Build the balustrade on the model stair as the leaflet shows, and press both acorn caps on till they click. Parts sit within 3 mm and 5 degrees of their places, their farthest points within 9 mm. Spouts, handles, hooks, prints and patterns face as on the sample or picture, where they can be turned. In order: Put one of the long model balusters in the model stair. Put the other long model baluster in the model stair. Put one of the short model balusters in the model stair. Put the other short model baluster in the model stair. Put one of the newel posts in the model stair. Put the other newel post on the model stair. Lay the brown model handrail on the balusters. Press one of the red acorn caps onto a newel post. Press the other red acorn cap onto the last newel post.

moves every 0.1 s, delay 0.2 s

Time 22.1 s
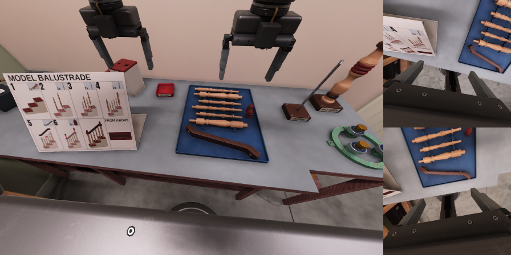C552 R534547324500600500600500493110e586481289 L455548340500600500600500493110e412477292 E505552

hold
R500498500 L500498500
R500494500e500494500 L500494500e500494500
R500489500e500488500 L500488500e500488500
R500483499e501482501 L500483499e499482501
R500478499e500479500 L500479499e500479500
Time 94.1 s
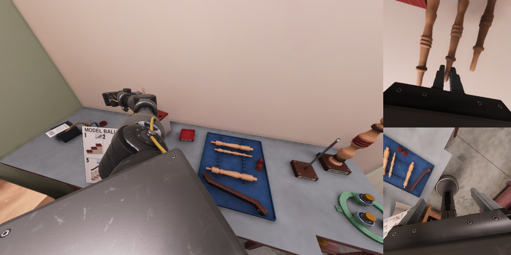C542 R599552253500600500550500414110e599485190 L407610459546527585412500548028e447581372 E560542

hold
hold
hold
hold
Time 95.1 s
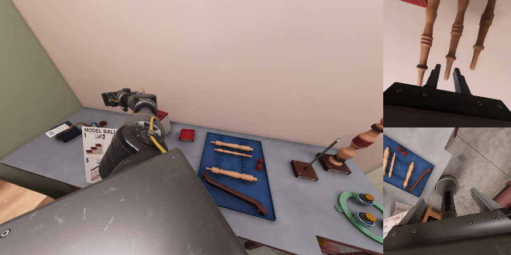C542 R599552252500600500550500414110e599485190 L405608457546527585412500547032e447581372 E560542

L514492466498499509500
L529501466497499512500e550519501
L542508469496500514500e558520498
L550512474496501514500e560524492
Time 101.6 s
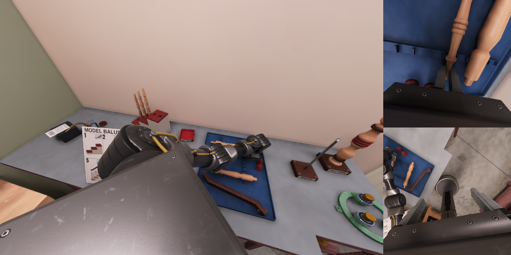C542 R599552253500600500550500414110e599485190 L598687376506597523523476594009e527618328 E560542

L500471499
L500469499
L499474500
L499483500
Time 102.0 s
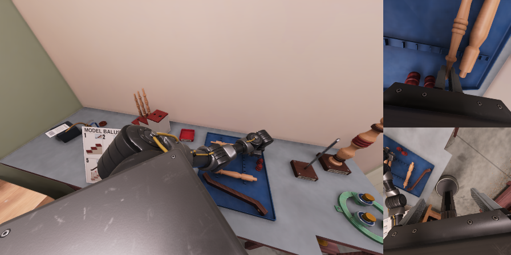C542 R599552253500600500551500414110e599485190 L598677376506597524523476594009e525620328 E560542

L500492500
hold
hold
hold
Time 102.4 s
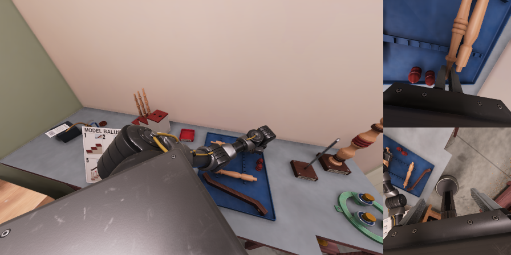C542 R599552253500600500551500414110e599485190 L598672376506597523523476594009e525620328 E560542

L494495505500498498500
L487489511501496496500
L477483518501495493500
L471479523502494491500
L465475527503492490500
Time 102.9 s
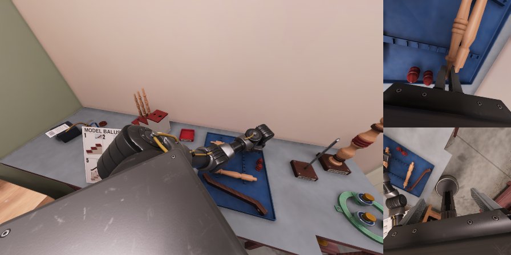C542 R599552253500600500551500414110e599485190 L594669379509597524519474595009e520623328 E560542

L462472527503491489500
L460472526503491489500
L460471525504491489500
L460471524504491489500
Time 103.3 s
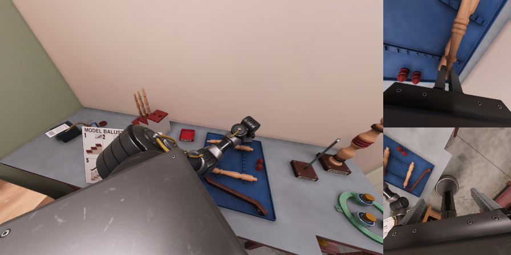C542 R599552252500600500551500414110e599485190 L580659390521593529504469595009e509631327 E560542

L459470524504491489500
L458470523504491489500
L459470521505491490500e499504491
L459470521505491490500e504502492
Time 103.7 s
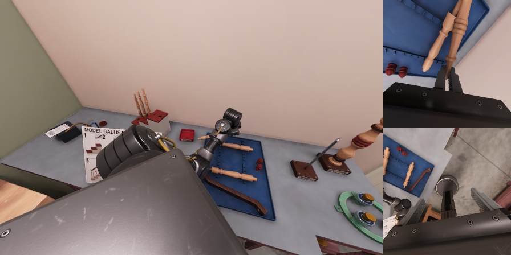C542 R599552253500600500550500414110e599485190 L563646400531587538487465593009e504635323 E560542

L458469521505490490500e509499494
L458469520505490489500e512496497
L457468520505490489500
L457468519505490490500
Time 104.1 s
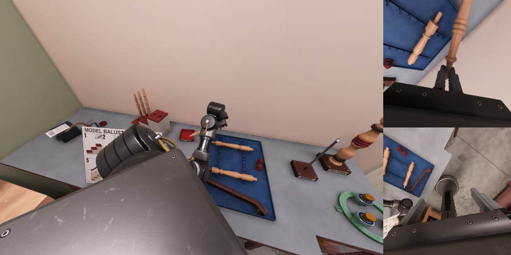C542 R599552253500600500551500414110e599485190 L546634408538579548469462587009e508635320 E560542

L457468519505490490500
L456468520505490490500
L457468519505490490500
L455468519506490490500
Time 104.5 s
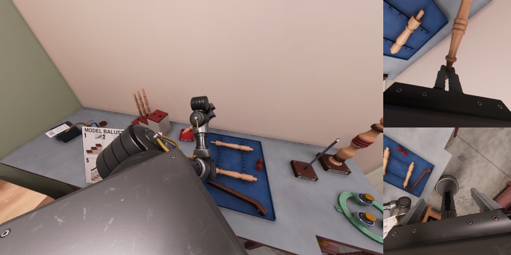C542 R599552253500600500551500414110e599485190 L528621416542569559452462579009e516629323 E560542

L455468518506490489500
L455468518505490489500e516468529
L454468517505490489500e510466533
L453469517506491489500
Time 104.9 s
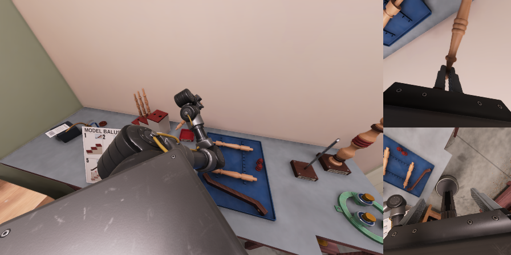C542 R599552253500600500551500414110e599485190 L509608423543557570436465568009e524618333 E560542

L453470517506491489500
L453471516506491489500
L452472515506492489500
L450473515507492488500
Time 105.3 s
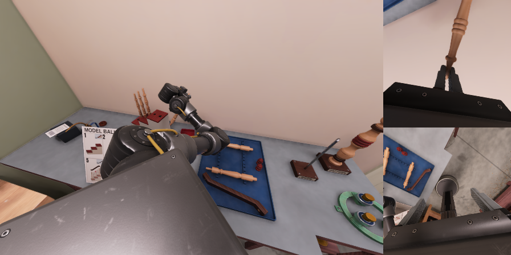C542 R599552253500600500550500414110e599485190 L490596430541544579423471557009e524602347 E560542

L449475515507492489500
L448478515507492489500
L447481514507492489500
L445485514508492488500
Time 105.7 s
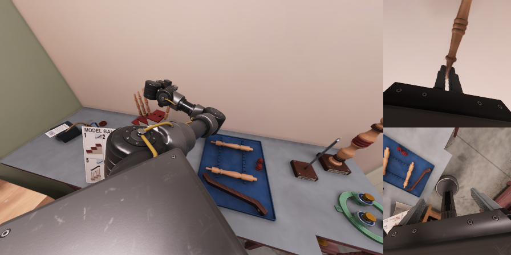C542 R599552253500600500550500414110e599485190 L469585436538529588413479545009e517585362 E560542

L446490514508492488500
L447495514508493489500
L452500512507494490500
L459503510506494491500
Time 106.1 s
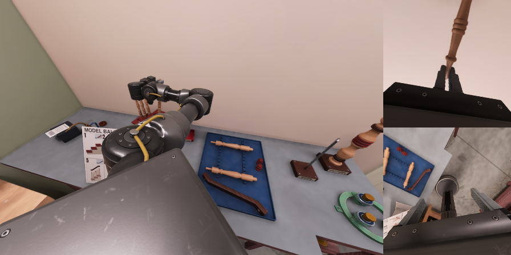C542 R599552253500600500551500414110e599485190 L447580442532513594406490534009e503568373 E560542

L468505507505495493500
L480507504503497496500
L490508502502498498500
L497505501
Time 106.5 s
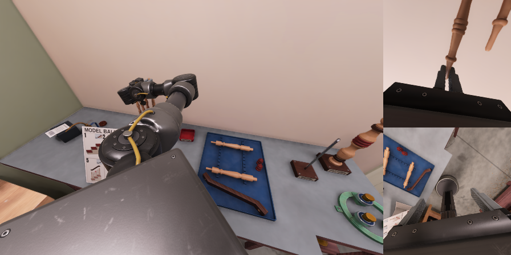C542 R599552252500600500551500414110e599485190 L432581446526501596404499526009e490560378 E560542

hold
hold
hold
hold
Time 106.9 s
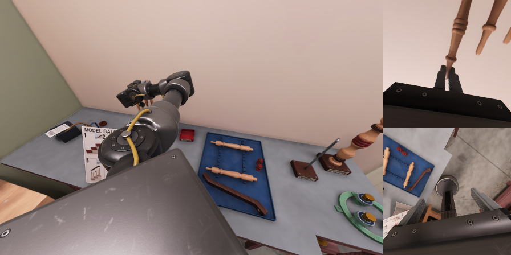C542 R599552253500600500550500414110e599485190 L430583446525500597403499525009e488559378 E560542

L500500499500500499500
L499502499
L499503499
L499503500
L500504500
L500505500
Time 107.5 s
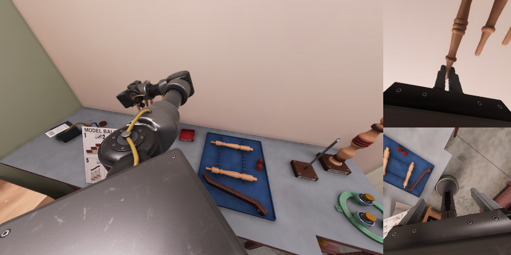C542 R599552253500600500551500414110e599485190 L430584446525500597403500525009e488559378 E560542

L500505499
L500505499
L500505499
L500505500499500500500
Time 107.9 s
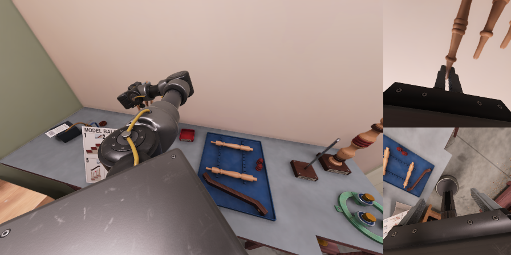C542 R599552253500600500551500414110e599485190 L430586446525500597403500525009e487560378 E560542

L500506500
L500506500
L500506500
L500506500
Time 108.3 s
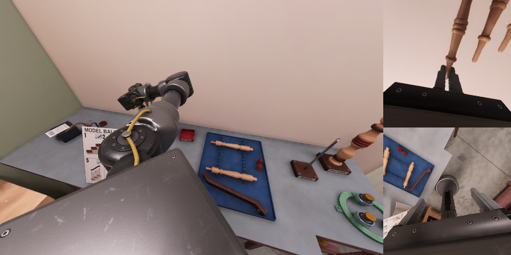C542 R599552253500600500551500414110e599485190 L430588446525500597403500525009e486560378 E560542

L500506499
L500506499
L500506500
L500506500
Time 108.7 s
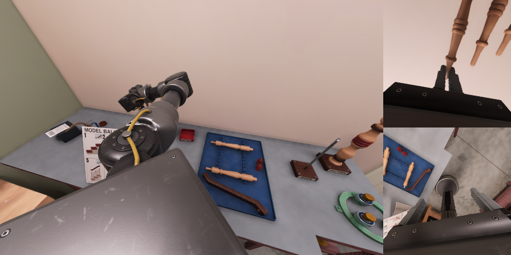C542 R599552253500600500551500414110e599485190 L429590446525500597403500525009e486560378 E560542

L500506500
L500508500498500500500
L500510501
L499512502
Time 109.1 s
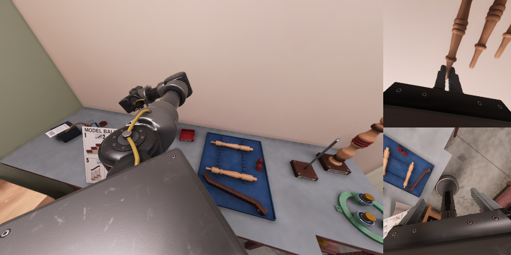C542 R599552253500600500550500414110e599485191 L429592446525499597403500525009e485561379 E560542

L498514503
L498514504496499500500
hold
hold
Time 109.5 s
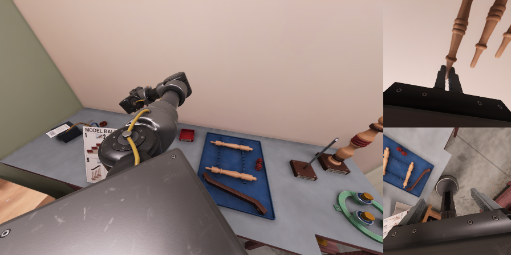C542 R599552253500600500551500414110e599485192 L429592447526499597403499526009e484561380 E560542

L498507505498500499500
L498502505499500499523
L498501505499500499500
hold
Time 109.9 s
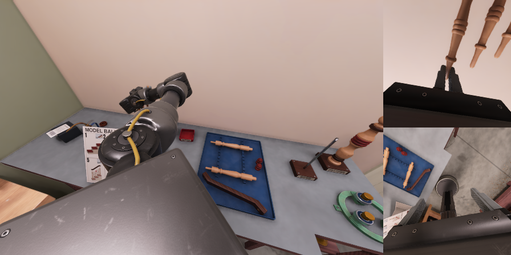C542 R599552253500600500551500414110e599485191 L429592446525499597403500525009e485561380 E560542

hold
hold
hold
hold
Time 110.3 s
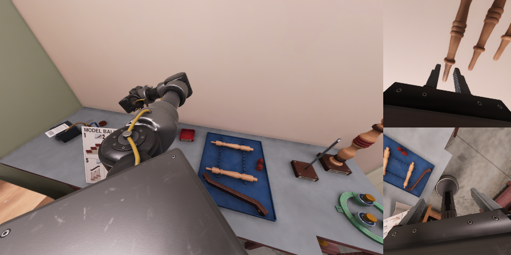C542 R599551252500600500551500414110e599485189 L429593446525500597403501525032e486561378 E560542

hold
L500501501
hold
hold
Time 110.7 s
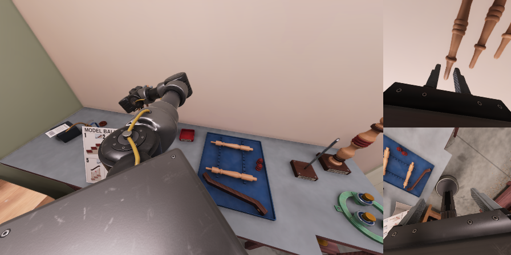C542 R599552253500600500550500414110e599485190 L429592446525500597403500525032e485561378 E560542

hold
hold
L498494492
L497490483e505498498
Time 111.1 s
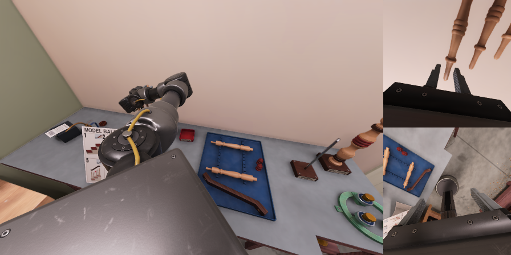C542 R599552253500600500551500414110e599485190 L429592446525500597403500525032e485561378 E560542

L500491473498500503500e511504498
L507498466496501506500e518512495
L522513470493503510500e527522492
L536527480491506512500
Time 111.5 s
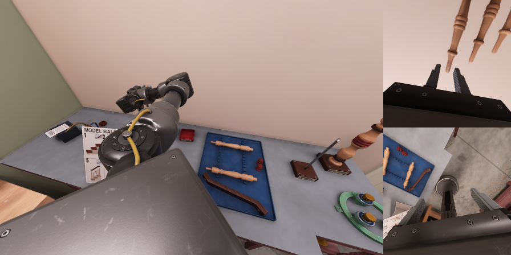C542 R599552252500600500550500414110e599485190 L429589438525503597403498525032e490563377 E560542

L546536492491509513500
L549537501492512512500
L549536506492514511500
L548535506493515510500
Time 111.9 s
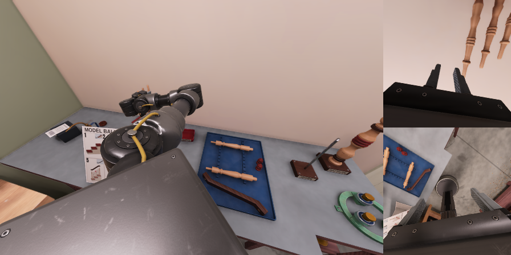C542 R599551253500600500551500414110e599485190 L441598431530517594406488533032e500572374 E560542

L549535504493516509500
L549534502493516509500
L548533500493516508500
L547534498494516508500
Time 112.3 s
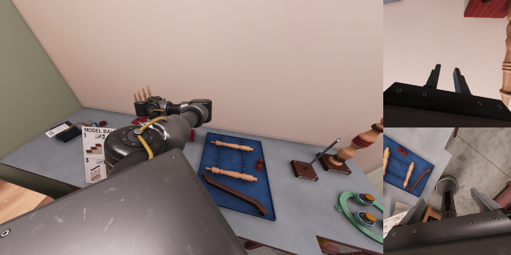C542 R599551252500600500551500414110e599485190 L462612433546532583418479553032e511585365 E560542

L545534496494517508500
L544534494494517508512
L543533491494517507500
L542533489494517506500
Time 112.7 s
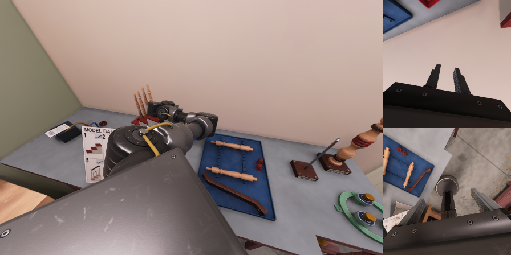C542 R599552253500600500551500414110e599485190 L483628433560547565438476575032e516601354 E560542

L541533486494517506500
L540532485494517506500
L539532483494518506500
L538531481494518506500
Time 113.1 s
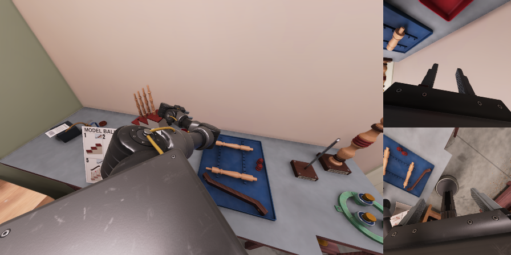C542 R599551253500600500550500414110e599485190 L501642428569558545460479589044e517610347 E560542

L536530480494518506500
L535528479494517505500
L533527478494517505500
L532526477493517505500
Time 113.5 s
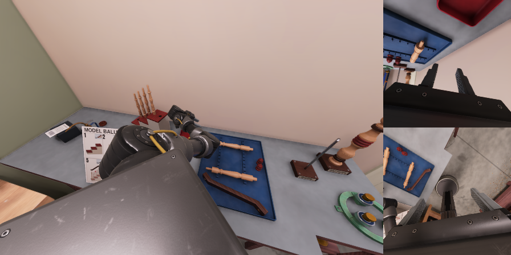C542 R599551253500600500551500414110e599485190 L516655420572567521486485598044e516617341 E560542

L530525477493517505500
L526522478494515504500
L521519482495513503500
L516516485496510502500
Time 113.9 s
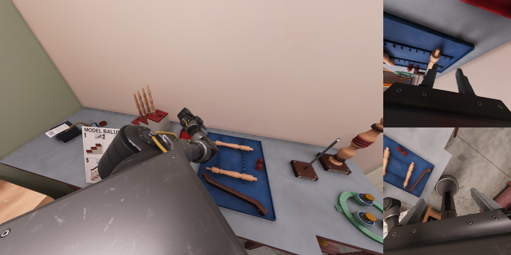C542 R599552253500600500551500414110e599485190 L529666411569573497510494599044e514621338 E560542

L511513491498507502500
L508510494499504501500
L504506497
L501502499
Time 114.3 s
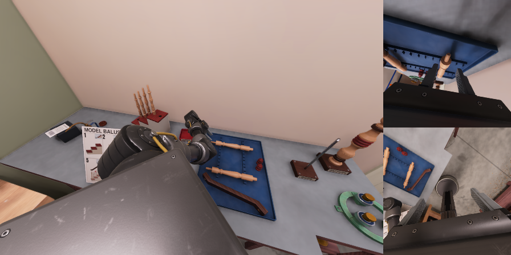C542 R599551253500600500551500414110e599485190 L535672406565574485523500597044e512622338 E560542

hold
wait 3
L500500501
hold
hold
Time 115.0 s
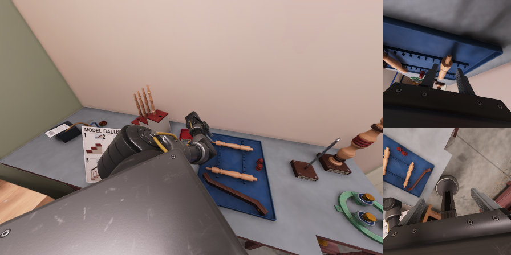C542 R599551253500600500550500414110e599485190 L536673406565574484524500597044e512622338 E560542

hold
L503506499
L506513498
L508518497
L507519498
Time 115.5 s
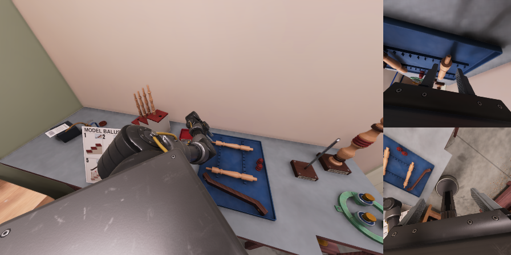C542 R599551253500600500551500414110e599485190 L537675406565574484524500597044e512622338 E560542

L506517498
L505514498
L504510499
L503506499
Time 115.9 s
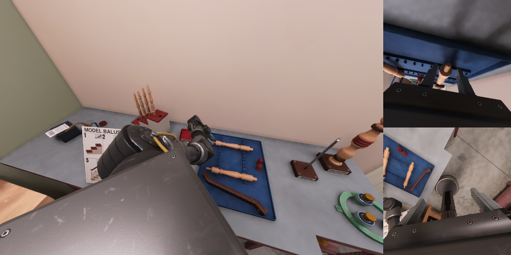C542 R599552253500600500551500414110e599485190 L540682405565574484524500597044e510623338 E560542

hold
hold
L500500500500500500460
L500500500500500500460
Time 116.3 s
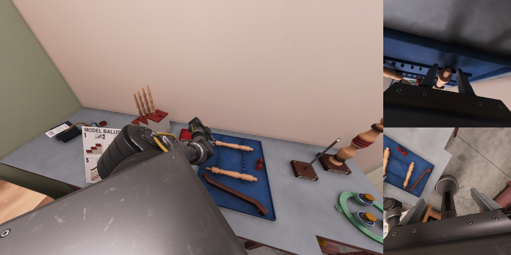C542 R599552253500600500550500414110e599485190 L541684404565574484524500597044e510623338 E560542

L500500500500500500460
L500500500500500500465
hold
hold
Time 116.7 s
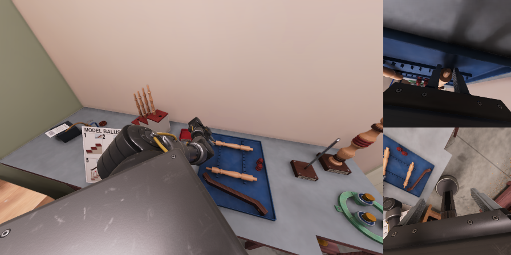C542 R599551253500600500550500414110e599485190 L541685404565574484524500597014e510623338 E560542

L500499500
L500493500
L500485500
L500475500
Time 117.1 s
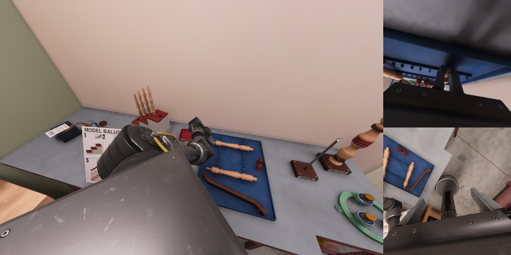C542 R599552253500600500551500414110e599485190 L541684404565574484524500597011e510623338 E560542

L500468499
L501470499
L500478499
L500488500
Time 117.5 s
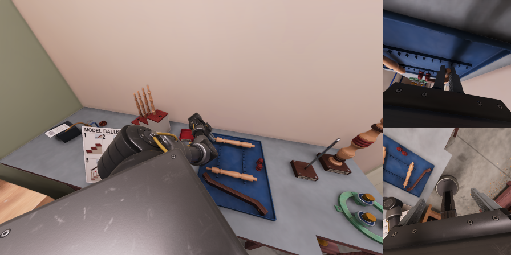C542 R599552253500600500550500414110e599485190 L541673405565575484524500597011e515622337 E560542

hold
L500499500
hold
hold
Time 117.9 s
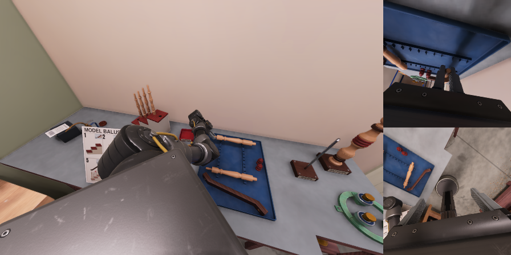C542 R599551252500600500551500414110e599485190 L541670404565574484524500597011e516621336 E560542

hold
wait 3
L494494506503501501500
L486488513506501502500
L478482523509502503500
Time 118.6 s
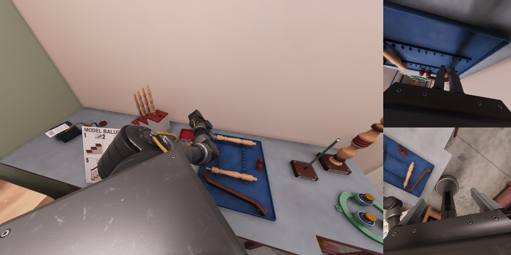C542 R599552252500600500551500414110e599485190 L541670404565575484524500597011e515621337 E560542

L471478529511503504500
L467474534513503505500
L464472536514503506500
L463470535515504506500
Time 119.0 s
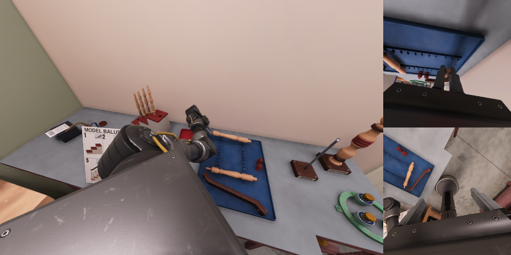C542 R599552253500600500550500414110e599485190 L531662414560580492528488595011e510619343 E560542

L462468534515504507500
L462467532514504506500e481485522
L461466531513505506500e480483523
L461465529513505506500e480483522
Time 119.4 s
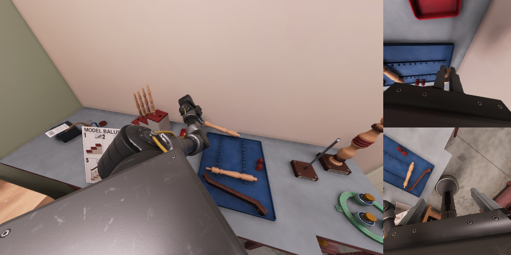C542 R599552252500600500550500414110e599485190 L516650429552585507535472589011e503614351 E560542

L462464528513505507500
L462462527513505506500
L462462524512506506500
L461462522511506507500
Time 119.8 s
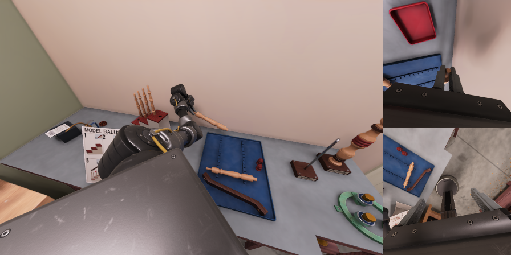C542 R599552252500600500551500414110e599485190 L500635441544588519545460580011e494608360 E560542

L460461521511506507500
L459462520511506508500
L458462518511505508500
L457463515510505509500
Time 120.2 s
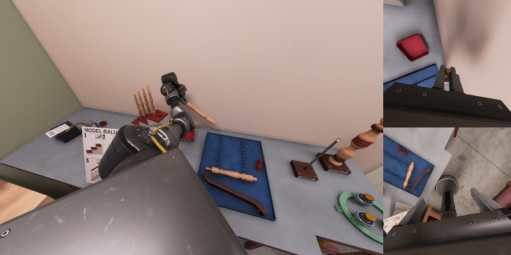C542 R599552253500600500550500414110e599485190 L484620450537588529556453568011e484599367 E560542

L455464514510505509500
L453465514510505510500
L452466514510505511500
L452468514511504511500
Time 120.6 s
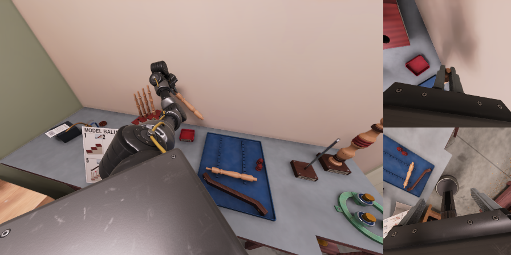C542 R599552252500600500551500414110e599485190 L465605456528587540567453557011e473591372 E560542

L450470515511503510500
L449472517512502510500
L448474517512502511500
L446477517511502512500e458480498
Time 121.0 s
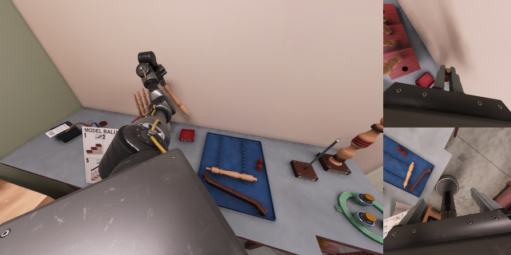C542 R599552252500600500551500414110e599485190 L448594462518585550576456547011e463585374 E560542

L445480517510502513500
L443486516508502514500
L442492515507502516500
L443501513507502517500
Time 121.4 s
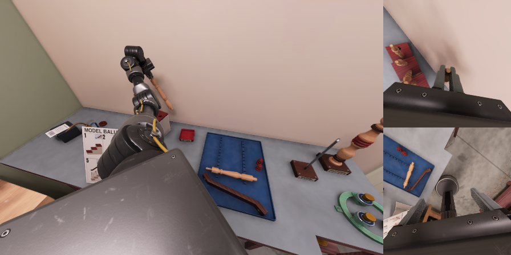C542 R599552252500600500551500414110e599485190 L423584470504578563586465538011e442575372 E560542

L445511512506503517500
L450524510506502516500
L455534505506501514500
L460540498504501511500
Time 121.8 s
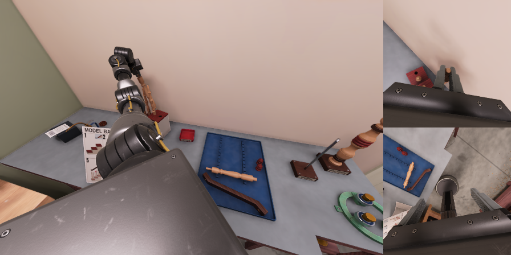C542 R599552253500600500551500414110e599485190 L400585475490571570593483531011e430570369 E560542

L465538492501500508500
L473534488498500506500
L481528486497500504500
L488522488
